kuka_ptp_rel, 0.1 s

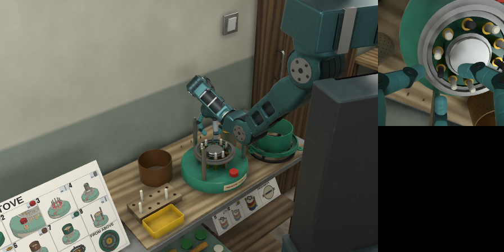R joints -22 30 78 -42 -104 -101, 532 106 163, 1 0 -100, -36 93 -1, 51, tips 0 -32 152, 30 17 153, -30 17 153. Torso joints 813. Base. Camera -667 501 1008, 82 -20 -54, -26 -97 -3

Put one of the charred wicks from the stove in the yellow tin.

PTP_REL {A1 -0.02, A2 -0.25, A3 -0.65, A4 0.13, A5 0.66, A6 0.62}
GRIP(29.5)
SET_thumb({thumb_x 0.0, thumb_y 3.7, thumb_z 0.0})
SET_index({index_x -3.2, index_y -1.9, index_z 0.0})
SET_middle({middle_x 3.2, middle_y -2.4, middle_z 0.0})
